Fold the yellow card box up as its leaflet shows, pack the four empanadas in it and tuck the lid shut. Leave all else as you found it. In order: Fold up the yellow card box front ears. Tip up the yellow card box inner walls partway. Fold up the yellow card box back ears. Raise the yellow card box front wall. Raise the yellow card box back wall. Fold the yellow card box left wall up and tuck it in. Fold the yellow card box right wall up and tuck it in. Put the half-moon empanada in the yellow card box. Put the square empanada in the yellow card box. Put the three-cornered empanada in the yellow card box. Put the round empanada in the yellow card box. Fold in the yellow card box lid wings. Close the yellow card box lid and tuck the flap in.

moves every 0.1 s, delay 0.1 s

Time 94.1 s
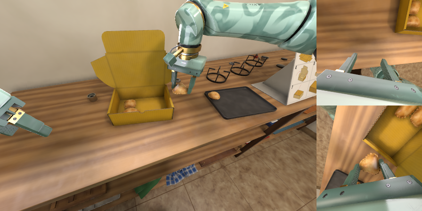C546 R516564336501600502408500538056e578511304 L426555283497598517600503498070e369515232

R447502519504464500500
R452502517504468500500
R471501510503480501500
R491500503
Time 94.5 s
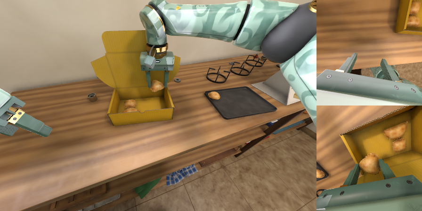C546 R494565344500600506401501489056e558512306 L426555283497598517600503498070e370515232

R500499501
R501499500500500500500
hold
R500502500
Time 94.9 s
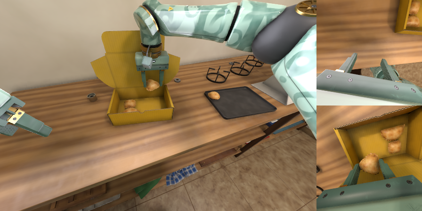C546 R493565344499600507401500486056e558512306 L426555283497598517600503498070e369515232

R501516500
R502532500
R502537500
R501535499
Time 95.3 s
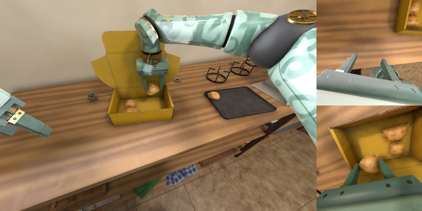C546 R494574344499600507401500486056e560518308 L426555283497598517600503498070e369515232

R500529499
R500522500
R500515499
R501510499
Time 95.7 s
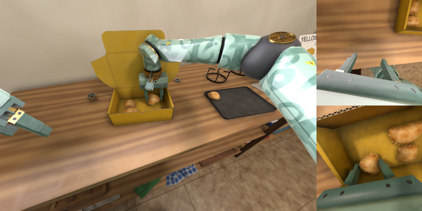C546 R494586344499600507401500486056e560524309 L426555283497598517600503498070e369515232

R501505499
hold
hold
R500499500500500500510
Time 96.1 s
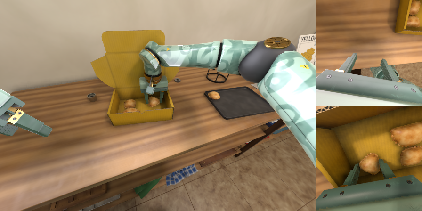C546 R494589344499600507401500486056e560525310 L426555283497598517600503498070e369515232

hold
hold
hold
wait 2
R500481499
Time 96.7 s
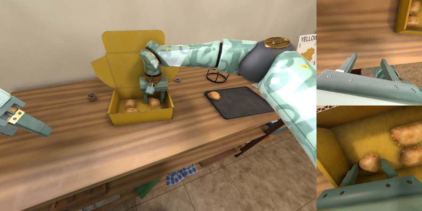C546 R494589344499600507401500486066e560525310 L426555283497598517600503498070e369515232

R501463499
R505454498500501500500
R512455497499503500503
R527466495497507500500
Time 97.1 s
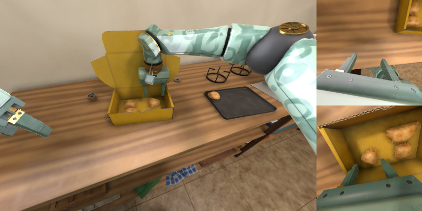C545 R496573344499600507401500487068e562515307 L426555283497598517600503498070e369515232

R542479492496510500500
R552488490496513500500
R558493489496515500504
R560496490495515500500
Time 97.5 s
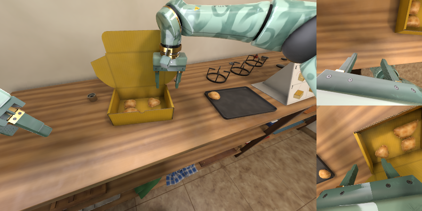C546 R515564341499600502400499504073e582511303 L426555283498598517600503498070e369515232

R560496492495515500503
R559498497495515500500
R559501504495515500503
R556505514495516500500
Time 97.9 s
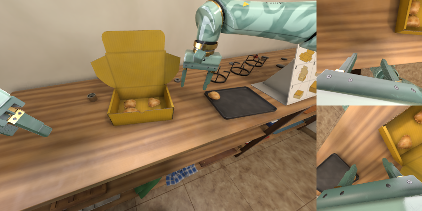C545 R541563339498600496404499527079e600512295 L426555283498598517600503498070e369515232

R553507522496516501500
R552509526496515501500
R550512527496514501503
R540520523497511501500
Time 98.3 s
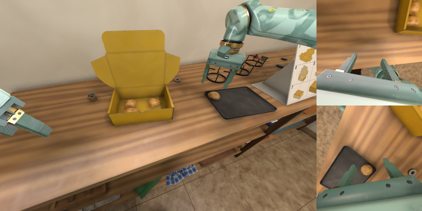C545 R564566349494599490413499548082e605516293 L426555283497598517600503498070e369515232

R529527517499508500500
R517519509500505499500
hold
hold
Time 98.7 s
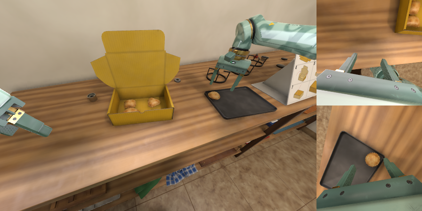C546 R574574356491599488418500557082e606520294 L426555283497598517600503498070e369515232

R500500499
R500503500
R500514501
R500526501
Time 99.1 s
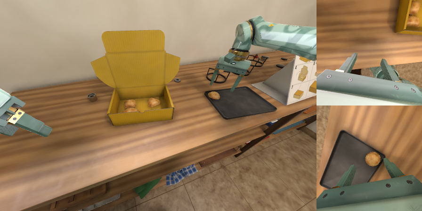C545 R574575356492599489418500557082e606522294 L426555283497598517600503498070e369515232

R501528501
R502521500
R505511496
R508504493
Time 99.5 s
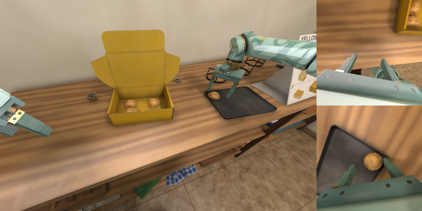C546 R575586356492599488418500557082e607526294 L426555283497598517600503498070e369515232

R510501492
R510500492
R508498494
R505495496
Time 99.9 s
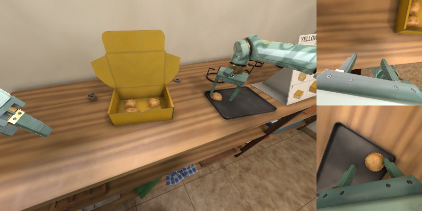C545 R579587353492599489418500557082e611527291 L426555283497598517600503498070e369515232

R497491501
R491488506
R492491505
hold
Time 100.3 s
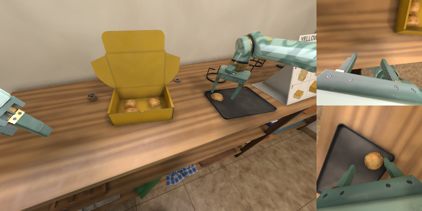C546 R578583354492599489418500557082e609525293 L426555283497598517600503498070e369515232

hold
hold
R497506499500500500496
R495513499
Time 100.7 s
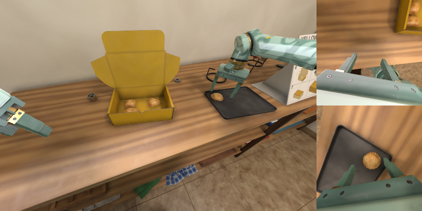C545 R577583354492599489418500557082e609525293 L426555283497598517600503498070e369515232

R497515499500500500496
R499512500
R500506500
R500502499
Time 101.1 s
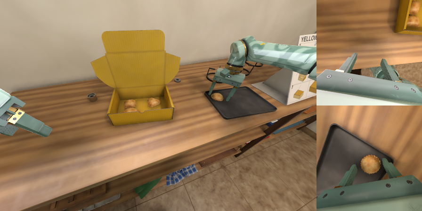C546 R576589354492599488418500557075e609528294 L426555283497598517600503498070e369515232

hold
hold
R500499500500500500496
hold
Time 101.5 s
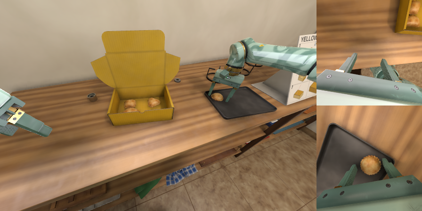C545 R576589354492599489418500557075e609528294 L426555283497598517600503498070e369515232

R500499499500500500496
hold
R501499500500500500496
hold
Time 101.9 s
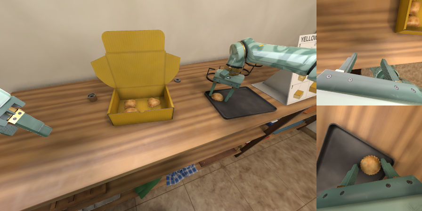C545 R576589354492599489418500557062e609528294 L426555283497598517600503498070e369515232

R500500499500500500496
hold
R500499500500500500496
R500499500
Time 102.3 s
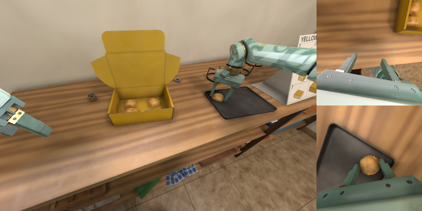C545 R576589354492599488418500557055e609528294 L426555283497598517600503498070e369515232

R500499499500500500496
R500499499
hold
R500499500500500500496
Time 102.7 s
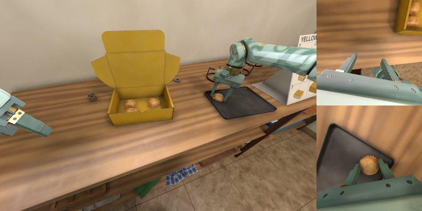C545 R576589354492599488418500557053e609528294 L426555283497598517600503498070e369515232

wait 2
R500499499500500500506
R500497499
R500493499
R500486499
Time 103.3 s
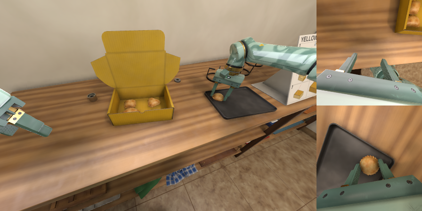C546 R576589354492599488418500558052e609527294 L426555283497598517600503498070e369515232

R500479500
R500473500
R499471499
R499481499
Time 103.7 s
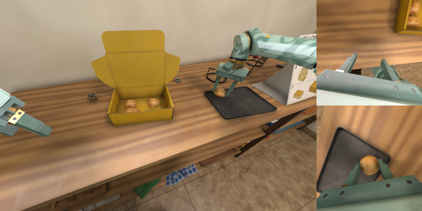C546 R576579354492599488418500557052e608522293 L426555283497598517600503498070e369515232

R500493500
hold
hold
R483491490501495500500
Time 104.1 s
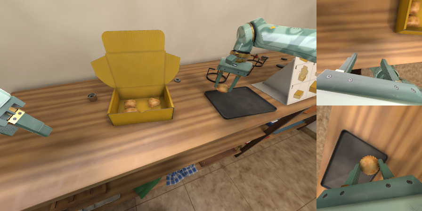C546 R576576354492599488418500557052e607521293 L426555283497598517600503498070e369515232

R466484481501490500500
R457481476500487500500
R453481475499486501500
R451482475499486501500
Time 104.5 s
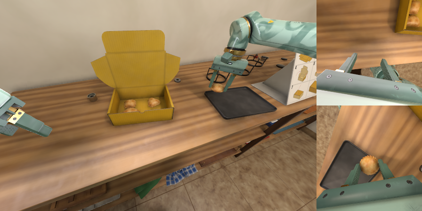C545 R561569346494599488410500544052e605517293 L426555283497598517600503498070e369515232

R449483475500485500500
R447488478500485500500
R446493482500486501500
R444499485500485501500
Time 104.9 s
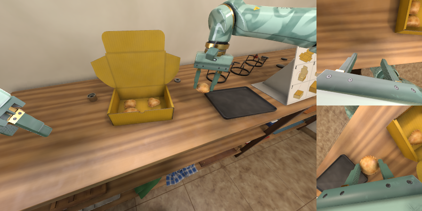C545 R538564336497599487403500523052e595513298 L426555283497598517600503498070e369515232

R444502488500485501500
R443503490500486501500
R443504490500486500500
R444505490500486500500
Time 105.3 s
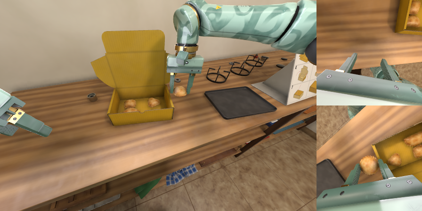C546 R514565331500599486400500501052e575512305 L426555283497598517600503498070e369515232

R450504491500488501500
R471502495500493501500
R490501498501497501500
R500500500
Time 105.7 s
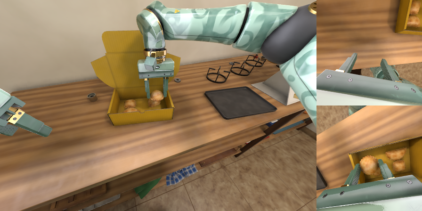C545 R497566327503599486401501486052e563512306 L426555283497598517600503498070e370515232

hold
hold
hold
R500516503
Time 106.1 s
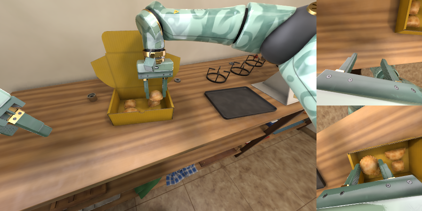C546 R497566327502599486401500486052e563512306 L426555283497598517600503498070e369515232

R500533505
R500538504
R500535501
R501528499
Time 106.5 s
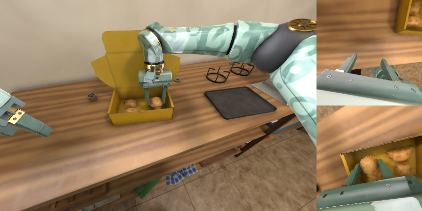C546 R497580329502599486401500486052e563521309 L426555283497598517600503498070e369515232

R501521499
R500516499
R500511499
R500505499
